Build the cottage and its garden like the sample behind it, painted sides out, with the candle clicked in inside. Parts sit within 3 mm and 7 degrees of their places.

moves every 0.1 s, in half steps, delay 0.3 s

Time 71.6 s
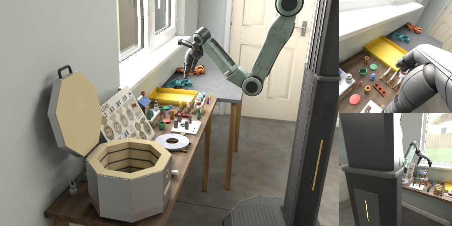C522 R524635729477597500505501600115t519487648i527625649m505626650r484626645e604634678

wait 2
Ri501500500m501500500r500488501
Ri502500500m502500500r500451492
Ri503500500m502500500r502429465
Rm502500500r503438437
Rr503470443
hold
Rr500500491
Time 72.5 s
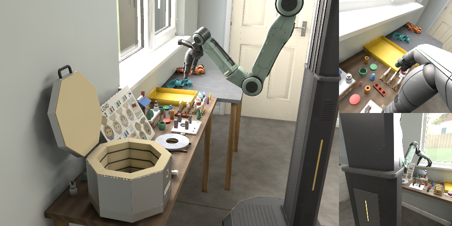C522 R524635729477597500505501600115t519487648i529625649m507626650r483578637e604634678

Rr500500498
B500500501
B501500504
B501500509
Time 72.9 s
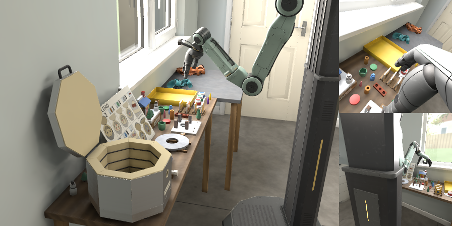C522 R524635729477597500505501600115t519487647i530625649m508626650r486548580e604634678

B502500514
B502500518
B503500522
B503500527
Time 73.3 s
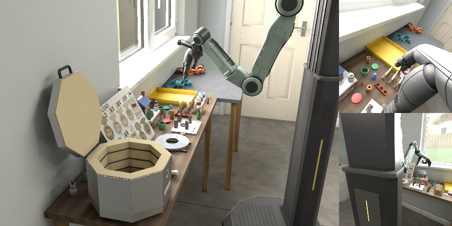C522 R523635727477597500503501600115t519487647i530625649m508626650r486548580e603634678

R498500499 B504500531
B505500534
B505500538
B506500542
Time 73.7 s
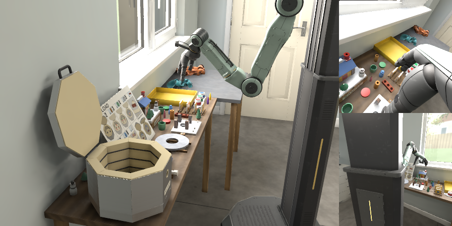C522 R517635717477597498496501600115t519487647i530625649m508626650r486548580e602634674

R501500498 B506500545
B506500548
B507500552
B508500555
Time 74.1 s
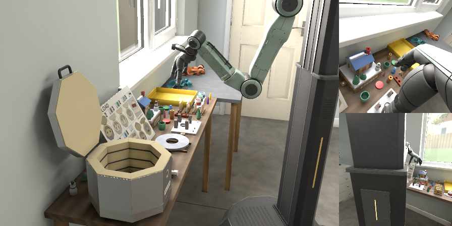C522 R510635700477597495483501599115t519487647i530625649m508626650r486548580e599634668

B508500557
R498500499 B508500560
B508501562
B508501564
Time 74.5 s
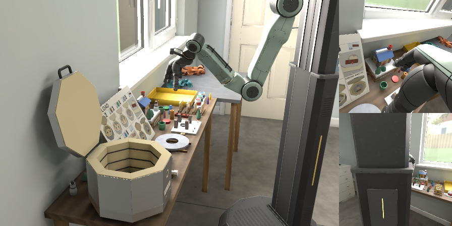C522 R503635677479597492468501595115t519487647i530625649m508626650r486548580e596634660

B509501565
B509501567
B509501568
B509501569
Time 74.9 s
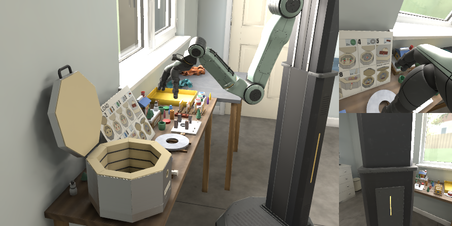C522 R501635648481597488450501587115t519487647i530625649m508626650r486548580e595634649

B510501569
B510501570
B509501570
B509501570
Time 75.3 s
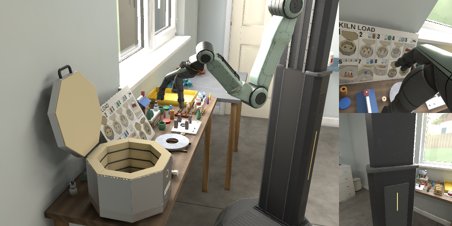C522 R504635616484597484433501574115t519487647i530625649m508626650r486548580e596634637

B509501569
B509501569
B509501568
B509501567
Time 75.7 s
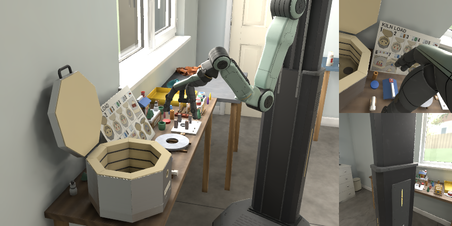C522 R515635585487597481418501558115t519487647i530625649m508626650r486548580e600634626

B509501565
B509501563
B508501561
B507501558
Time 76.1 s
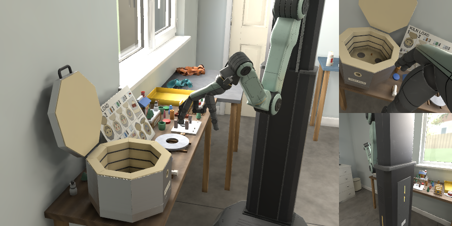C522 R531635558492597479408501540115t519487647i530625649m508626650r486548580e606634615

B507501556
B507501554
B507501551
B506501547
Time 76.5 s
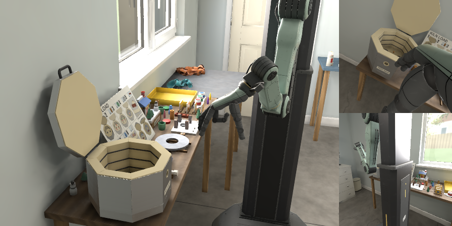C522 R550635537496597478402501522115t519487647i530625649m508626650r486548580e613634607

B506501544
B505501541
B505501537
R499500502 B504501533
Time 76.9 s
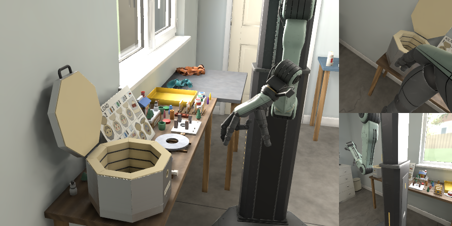C522 R569635523499597477400501507115t519487647i530625649m508626650r486548580e620634602

B504501529
B503501525
B502501521
B502501517
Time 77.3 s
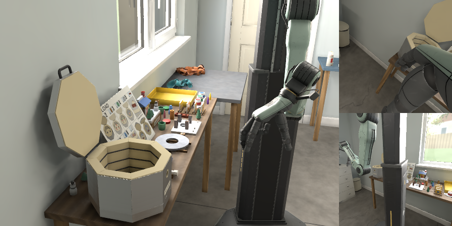C522 R583635514502597477400501496115t519487647i530625649m508626650r486548580e626634599

R499498502 B502501513
B501500508
hold
B501500499
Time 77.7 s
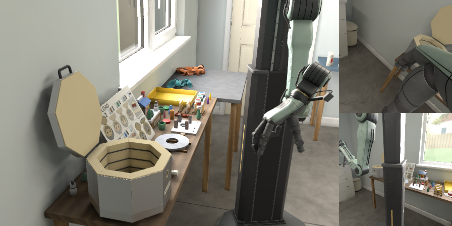C522 R591635510503597477401501489115t519487647i530625649m508626650r486548580e629634597

R499500502 B505500493
B510500486
B515500478
B519500470
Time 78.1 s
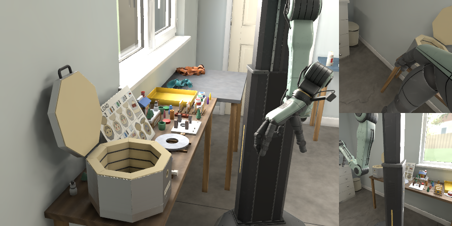C522 R592634510503597477401501489115t519487647i530625649m508626650r486548580e630634597

B522500464
R497500500 B526499458
B530499452
B534498447
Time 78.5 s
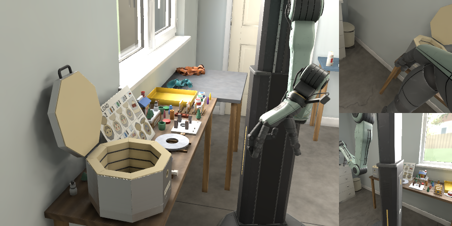C522 R584635505502597477400501495115t519487647i530625649m508626650r486548580e628634591

B537498443
B540497440
B543497436
R499500502 B545497434
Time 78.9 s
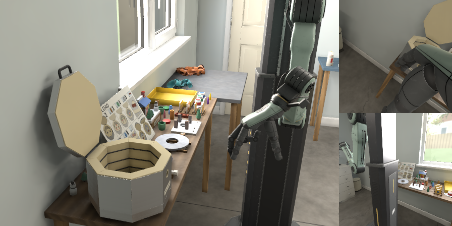C522 R566635500499597477400501508115t519487647i530625649m508626650r486548580e621634579

B546496433
B548496430
B549496432
B550496432
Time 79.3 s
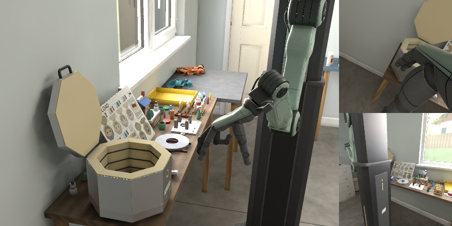C522 R540635495495597478404501527115t519487647i530625649m508626650r486548580e609634564

B550496431
B549495432
B549496433
B548496437
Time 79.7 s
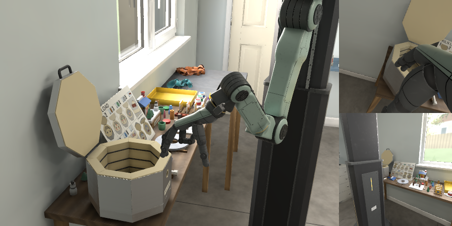C522 R510635497490597479411501546115t519487647i530625649m508626650r486548580e593634549

B546496439
B544496441
B543497445
B540497448
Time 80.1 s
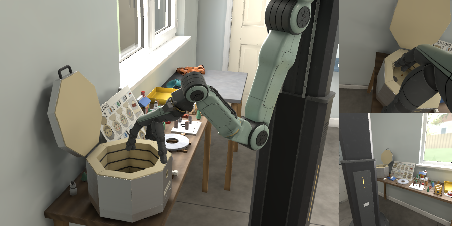C522 R481635504486597482423501564115t519487647i530625649m508626650r486548580e573634538

B537497450
B534497455
B531498461
B527498466
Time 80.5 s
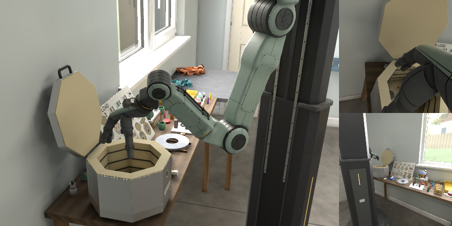C522 R458635515483597485436501577115t519487647i530625649m508626650r486548580e554634531

B523498471
R501500498 B518498477
B514498483
R503498500 B510499488
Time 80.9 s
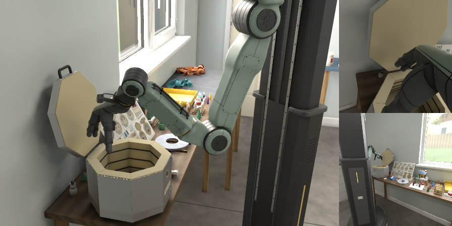C522 R443635525481597487446501584115t519487647i530625649m508626650r486548580e539634529

B506499493
hold
hold
hold
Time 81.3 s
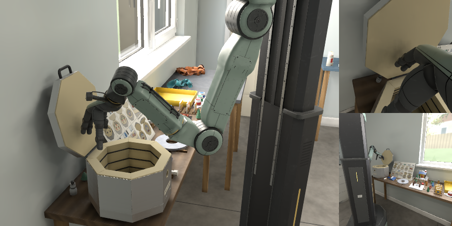C522 R437635528481597488450501587115t519487647i530625649m508626650r486548580e532634528

hold
R498500499
hold
hold
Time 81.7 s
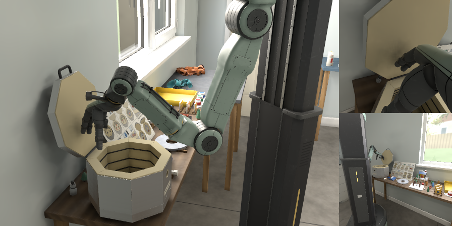C522 R437635529480597488450501587115t519487647i530625649m508626650r486548580e532634528

hold
Rt500502501i500495501m500498500
Rt500506501i500492501m500494500
Rt500509501i500489500m500491500
Rt500511501i500489500m500489500
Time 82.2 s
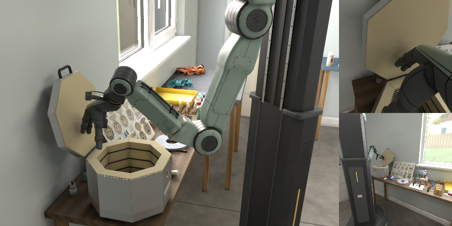C522 R437635529480597488451501587115t519487647i530625649m508626650r486548580e532634528

Rt500509501i500490500m500489500
Rt500506500i500490500m500489500
Rt500504499i500489500m500489500
Rt500503498i500489500m500489500
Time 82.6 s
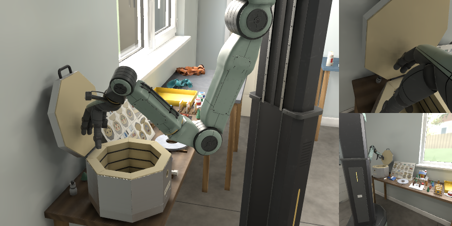C522 R437635529480597488451501587101t519495648i530613650m508617650r486548580e532634528

Rt500506499i501489500m500489500
Rt500508500i500489500m500489500
Rt500510500i500489500m500489500
Rt500511500i500489500m500489500
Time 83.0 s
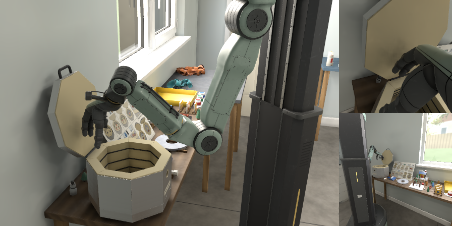C522 R437635529480597488451501587080t520503649i530600650m508603650r486548580e532634528

Rt500511500i500495500m500489500
Rt500511500i500495500m500495500
Rt500511500i500496500m500495500
Rt500511500m500496500
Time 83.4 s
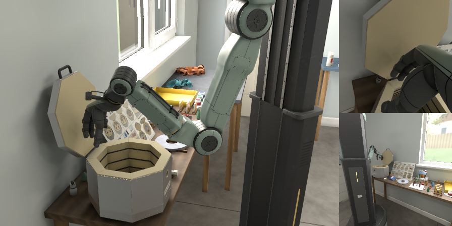C522 R437635529480597488451501587055t520513649i531586650m508589650r486548580e532634528

Rt500501500m500498500
Rt501514497i499492498m500491497r500500498
Rt500501500i500499500m500499500r500500499
Rt500502500
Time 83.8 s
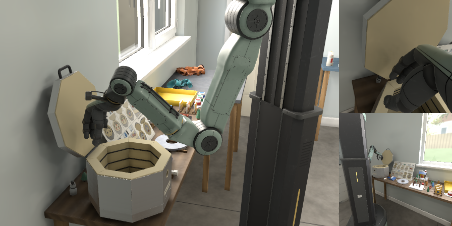C522 R437635529480597488451501587036t520527649i531580650m508582650r486548580e532634528

R500500503500498500500t501513497i500496499m500495499r500500499
R504504511503492500500t499501500i500502500m500502500r500500501
R505508522504484498500
R508510533507474498500t499493502
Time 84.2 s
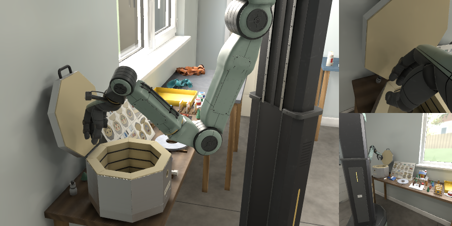C522 R437635529480597488451501587027t520532648i530577650m508578649r486548579e532634528

R509512542510468498500
R509514545510466498500
R511516546510466498500
R512516544510466501500
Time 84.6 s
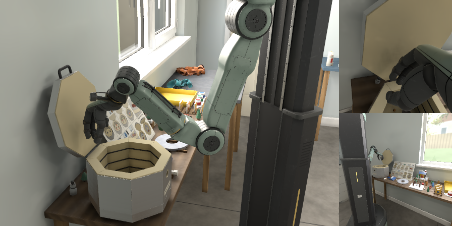C522 R438636534483598489440499580026t519534648i530579650m508580649r486548580e535635531

R510514543511466502500
R512516544511464502500
R511516546511464502500
R511516546510466503500
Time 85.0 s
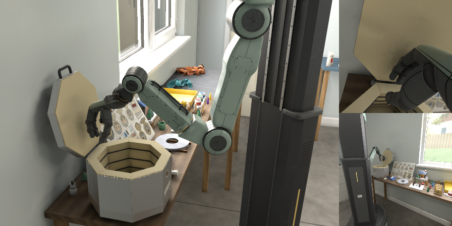C522 R440640544487599492421494561028t519533649i530579650m508580649r486548580e543637535

R512516544510466503500
R512514544510466503500
R512516544509466505500
R510516543509466505500
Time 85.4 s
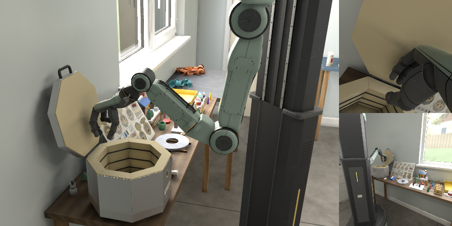C522 R443643554487599497408489537028t519533649i530579650m508580649r486548580e550638538

R510516543509466505500
R511516546509464505500
R511516546508464507500
R511516546508466507500
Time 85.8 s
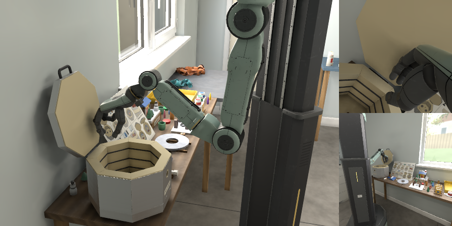C522 R445647564484599500402484510028t519533649i530579650m508580649r486548580e554638539

R512518544508466507500
R510520543506464508500
R508522543506464508500
R506526545505466507500
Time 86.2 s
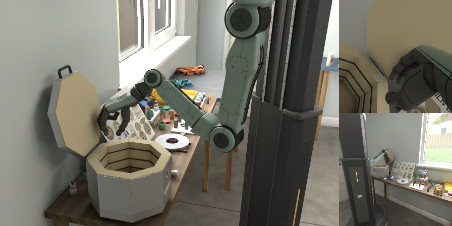C522 R447650574479598501404480483028t519533649i530579650m508580649r486548580e552638542

R505528546505466507500
R503534545505464507500
R499542541503466508500
R493554539502470507500
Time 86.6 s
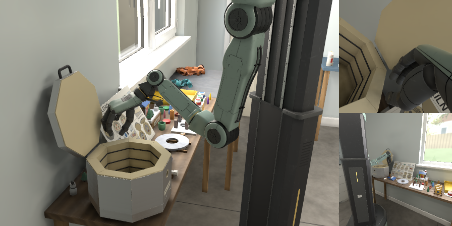C522 R449655583473596499413475457028t519533649i530579650m508580649r486548580e548637548

R488558532502476504500
R486548520502486501500
R488534508
R494516500503500500500
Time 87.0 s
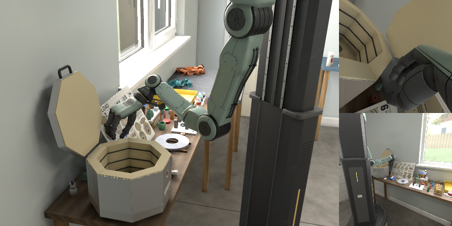C522 R448664593468594493429471435028t519533649i530579650m508580649r486548580e542634557

R500504500
hold
hold
R493498508
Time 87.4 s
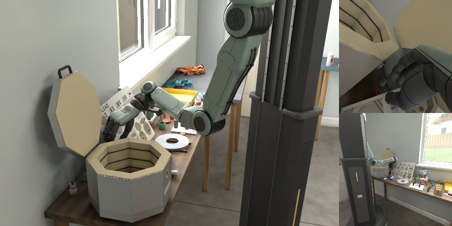C522 R446672595468594492434471431028t519533649i530579650m508580649r486548580e539633561

R485498514
R483498517
R486500517
R486500517
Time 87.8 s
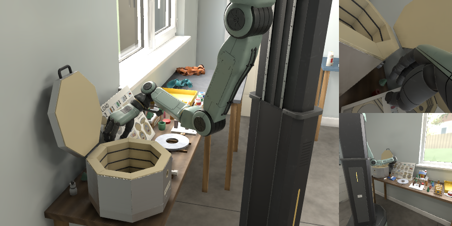C522 R446672596467594492434472431028t519533649i530579650m508580649r486548580e538632562

R487500515
R491500511m500498500
hold
Rm500498501
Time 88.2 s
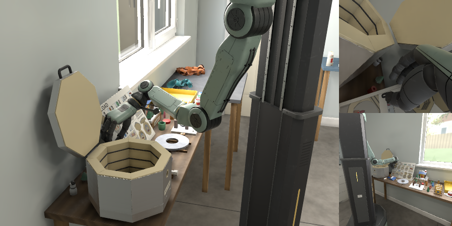C522 R442672600467594492434471431029t519533649i530579650m508581650r486548580e535630565

hold
hold
R496510483498502499500t500498500i500502500m500502500
R490520465498502496500t500497500i500503500m500504500
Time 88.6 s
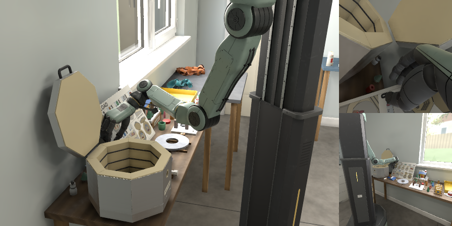C522 R441672601467594492434471430028t519533649i530579650m508579650r486548580e534630566

R485532450498502496500
R479538445500502494500
R469546450502500494500
R459550462504496495500
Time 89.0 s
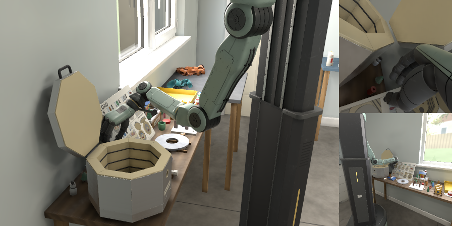C522 R440674597469595492433472431030t519531649i530581650m508580650r486548580e534631564

R451550474513490498500
R448544481518486500500
R453532484521480503500
R462524483522478505500
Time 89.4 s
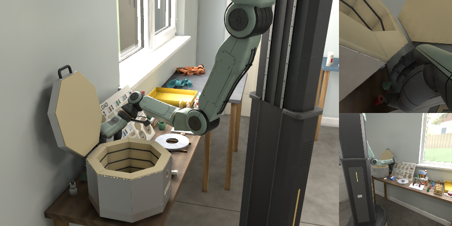C522 R434684587473596493432476431034t519530649i530582650m508583650r486548580e532631561

R467520483519478508500
R473518485515478507500
R481516489512484505500
R487514494509490502500
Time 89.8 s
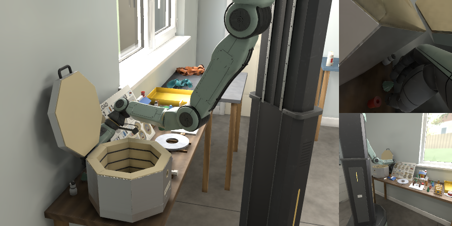C522 R423692583472596504443486419034t519530649i530582650m508583650r486548580e523628562

R495508496
R498500499502498501500
R500500500
hold
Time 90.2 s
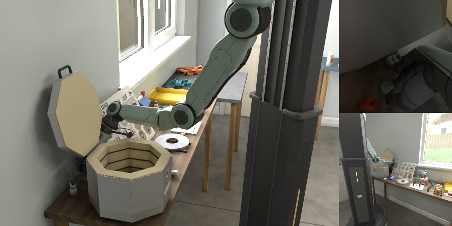C522 R418696581468594509454493411034t519530649i530582650m508583650r486548580e518625562

R498502499
R491514495504496501500
R487526491510492503500
R485530493513494503500
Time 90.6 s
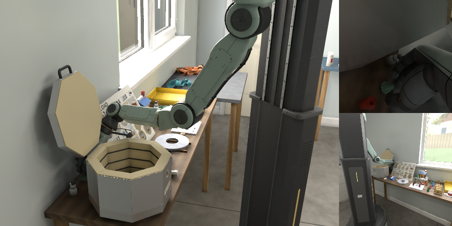C522 R418696581467594509455493411034t519530649i530582650m508583650r486548580e518625562

R488528495511496502500
R494516498506498502500
hold
hold
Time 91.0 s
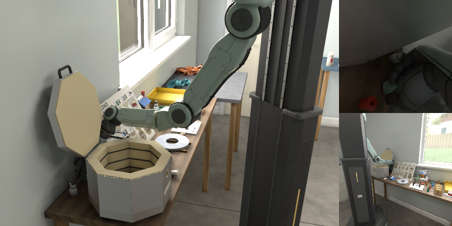C522 R416701580465593514459498409034t519530649i530582650m508583650r486548580e516624561

R500500500
hold
Rt500503500i500499500m500498500
Rt500506500i500496500m500494500
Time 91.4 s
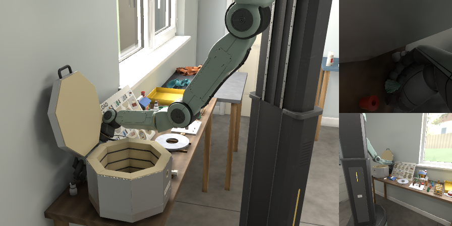C522 R415703580464592516460500408034t519530649i530582650m508583650r486548580e515624561

hold
Rt500505500i500496500m500494500
Rt500504500i500496500m500494500
Rt500504500i500496500m500494500
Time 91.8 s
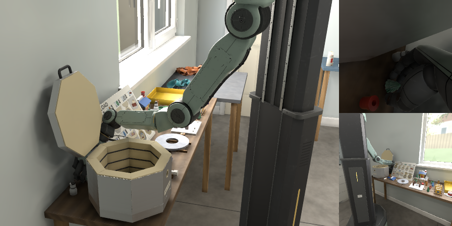C522 R415703580464592516460500409030t519532649i530581650m508581650r486548580e515624561

Rt500504500i500496500m500494500
Rt500499500i500501500m500494500
Rm500494500
Rt501504499i500498499m500499499
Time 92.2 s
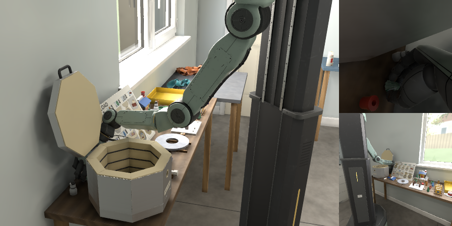C522 R415703580464592516460500409019t519537649i531577650m508573650r486548580e515624561

Rt501510498i500495499m500499498r500500498
Rr500500496
R503498500t500507499i500497500
R509488505497504497500t500507498i499496499m499497499r500500496
